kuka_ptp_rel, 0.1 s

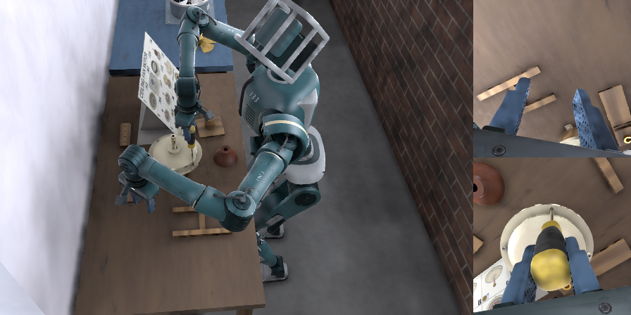R joints 118 1 -98 97 -63 80 113, 336 85 259, 0 1 -100, 36 93 1, 29. L joints 111 66 -96 92 -80 103 81, 455 391 281, 0 -1 -100, 81 -58 1, 46. Torso joints 350. Base. Camera 221 1126 1371, -3 -64 -76, -100 1 3

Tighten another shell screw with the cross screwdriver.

R: PTP_REL {A1 -0.04, A2 -0.26, A3 0.54, A4 -0.51, A5 -0.09, A6 1.01, A7 -2.74}
R: GRIP(0.0)
L: PTP_REL {A1 0.02, A2 0.07, A3 0.01, A4 0.07, A5 0.00, A6 0.00, A7 0.00}
